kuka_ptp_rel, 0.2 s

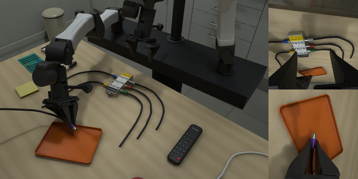R joints 22 81 12 57 78 111, 640 21 50, 37 37 -85, 92 0 40, 12. L joints 60 10 108 52 111 66, 251 19 114, 40 3 -92, -14 99 -3, 72. Camera 909 522 656, -58 -49 -66, -63 78 -2

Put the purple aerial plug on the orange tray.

R: PTP_REL {A1 0.14, A2 -0.30, A3 4.13, A4 -2.85, A5 0.06, A6 0.00}
R: GRIP(6.6)
